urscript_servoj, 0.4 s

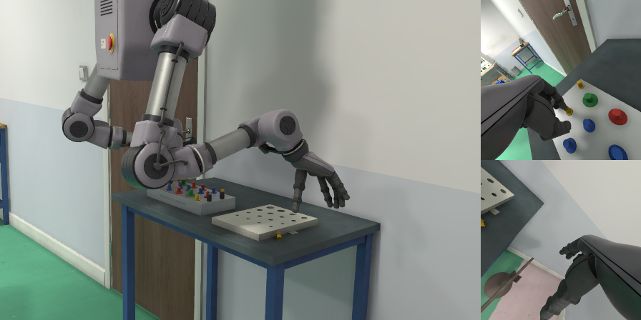R joints -25 12 134 0 -72 0, 335 -326 157, 1 -19 -98, 100 8 -1, 96, tips 15 -12 123, 26 105 124, 5 106 125, -16 106 122, -40 102 103. L joints -31 16 113 -25 -84 104, 240 454 67, 9 3 -100, 1 -100 -3, 12, tips 15 -27 124, 22 -64 124, 5 -44 74, -11 -40 65, -27 -38 59. Torso joints 615. Base. Camera -417 -1373 500, 45 87 -18, 89 -46 3
servoj([-0.4375, 0.2073, 2.3356, -0.0035, -1.2534, 0.0025]) # right
rq_move(0) # right
set_thumb([0.015, -0.012, 0.123]) # right
set_index([0.026, 0.105, 0.124]) # right
set_middle([0.005, 0.106, 0.125]) # right
set_ring([-0.016, 0.106, 0.122]) # right
set_little([-0.040, 0.102, 0.103]) # right
servoj([-0.5335, 0.2799, 1.9683, -0.4429, -1.4605, 1.8080]) # left
rq_move(224) # left
set_thumb([0.015, -0.027, 0.124]) # left
set_index([0.022, -0.064, 0.124]) # left
set_middle([0.005, -0.044, 0.074]) # left
set_ring([-0.011, -0.040, 0.065]) # left
set_little([-0.027, -0.038, 0.059]) # left
set_torso([0.615])
set_base([0.000, 0.000, 0.0000])

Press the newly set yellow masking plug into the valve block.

servoj([-0.4391, 0.2149, 2.3424, -0.0005, -1.2590, 0.0078]) # right
servoj([-0.5387, 0.2881, 1.9947, -0.4053, -1.4865, 1.7917]) # left
rq_move(218) # left
set_index([0.022, -0.069, 0.127]) # left
set_ring([-0.012, -0.040, 0.065]) # left
set_torso([0.613])
set_base([0.000, 0.000, -0.0001])
